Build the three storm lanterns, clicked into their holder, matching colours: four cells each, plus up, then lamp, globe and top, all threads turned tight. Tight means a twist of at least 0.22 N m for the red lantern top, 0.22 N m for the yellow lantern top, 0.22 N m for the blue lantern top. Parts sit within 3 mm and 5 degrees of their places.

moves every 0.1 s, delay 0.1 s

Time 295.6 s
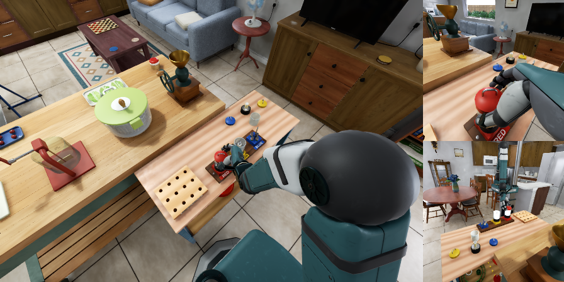C556 R503667340444579526541498591062t515508624i524585625m506585625e531545270 E550557

R496497503493477474500
R495497503494467466500
R494497502498460465500
R494499500503458466500
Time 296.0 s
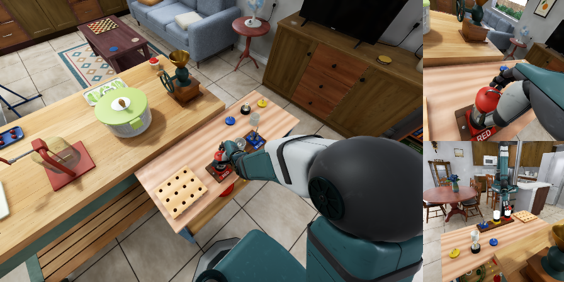C556 R502667340477597503500497600061t515509624i524585625m506585625e530542265 E550557

R495500498508457468500
R495500497513457470500
R496501495520458472500
R496502494524461474500t500505500i500495500m500495500
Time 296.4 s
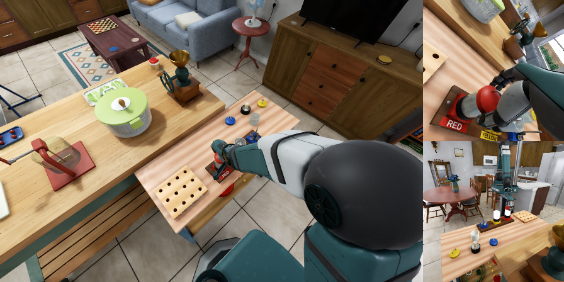C556 R502667340515598513445498584061t515509624i524585625m506585625e529542265 E550557

R498503494522472480500
R499502496515484488500t500501500i500499500m500499500
R500501500503497498500t501512499i500495500m500496500
R501499502491509507500t502526496i499489499m500489498
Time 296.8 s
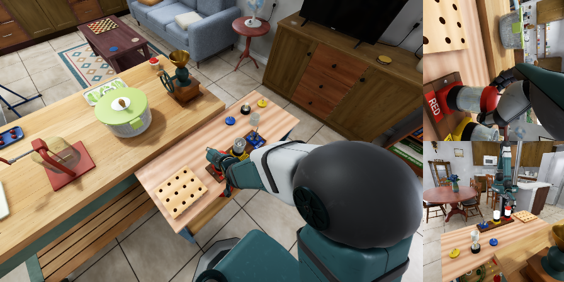C556 R502667339529581551415498552054t515512624i524581626m506581625e526543265 E550557

R502497504481523517500t503537490i499483497m500483495
R502497506476534524500t502528494i499487498m500487497
R503497506478540528500t502523496
R504498504483543529500t503515498i498491499m500491499
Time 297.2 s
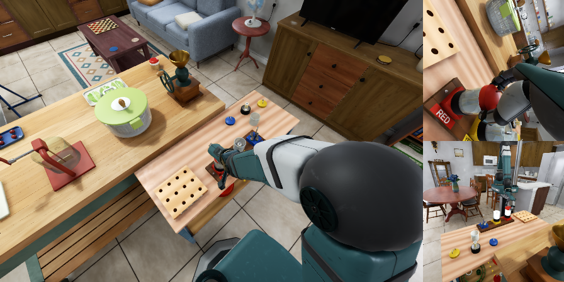C556 R502667340518597516441497581048t514517624i525579626m506580624e529542265 E550557

R504499502489544531500t504511498i499493499m500494499
R505500500495543533500t504508499i499495499m500496500
R506502498500542535500t503507499i499496499m500497500
R506502496505538536500t502505500i499498500m500499501
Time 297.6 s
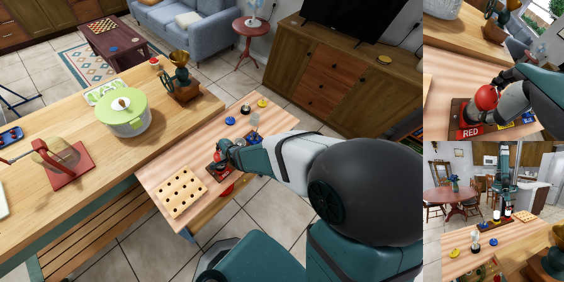C556 R502667340474597504504497600049t515515624i524579625m506578624e531542266 E550557

R505502496507528530500t500502500i500499500m500499500
R503502498506516519500t499500500i500501500m500501500
R501500500501503504500t500498500i500502500m500503499
R499499502496492489500t500496500i500505500m500505500
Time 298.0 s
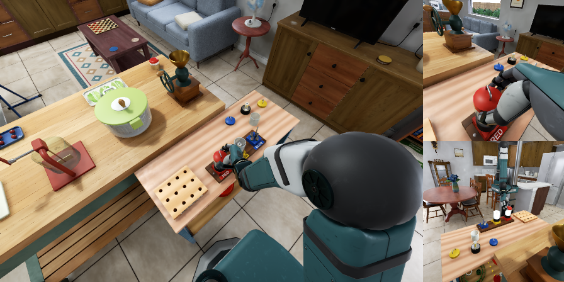C556 R503667340446581524538498592051t514514624i524580625m506579625e531545269 E550557

R497498503494479476500t501494500i500505500m500506500
R495497503494469468500i500503500
R494497502497463467500t501498500m500501500
R495498500501461468500
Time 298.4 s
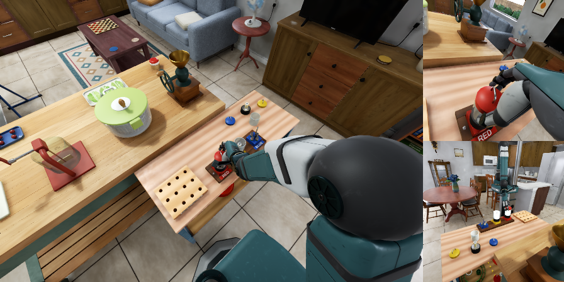C556 R502667340469595506510497599062t515508624i524585625m506585625e531542266 E550557

R495499499507459470500t500501500
R495500498511459472500
R496501496516460473500
R496502494519463475500t500505500i500495500m500495501
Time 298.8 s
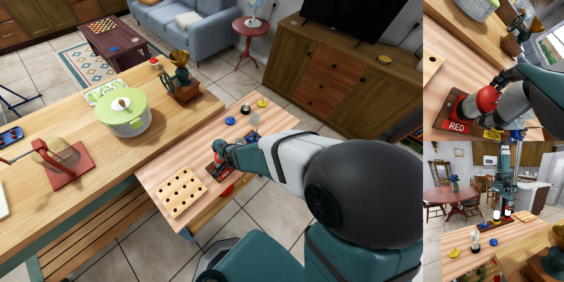C556 R502667340516598514444497583062t515509624i524585625m506585625e528542264 E550557

R497502495518472481500
R499501497513484489500t500505500i500495500
R500500500502497498500t501513499i499494500m500494499
R501499502492510507500t502526495i499488498m500488497
